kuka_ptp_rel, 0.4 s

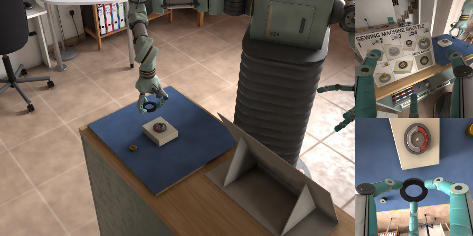R joints 82 78 -98 109 -123 90 -103, 389 -453 79, 0 0 -100, 31 -95 0, 52, tips 0 -34 139, 30 16 139, -30 17 139. L joints 13 35 16 135 -125 97 -108, 431 204 260, 55 -75 -37, -63 -66 41, 142, tips 0 82 147, 71 -41 147, -71 -41 147. Torso joints 401. Base. Camera 1571 47 1114, -72 -24 -65, -31 95 0

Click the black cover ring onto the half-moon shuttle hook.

R: PTP_REL {A1 0.86, A2 -9.79, A3 -0.87, A4 -5.01, A5 0.50, A6 -0.09, A7 4.83}
R: GRIP(37.3)
R: SET_middle({middle_x -1.6, middle_y -1.0, middle_z -0.7})
L: PTP_REL {A1 -0.11, A2 0.00, A3 0.16, A4 0.21, A5 0.04, A6 0.03, A7 0.07}
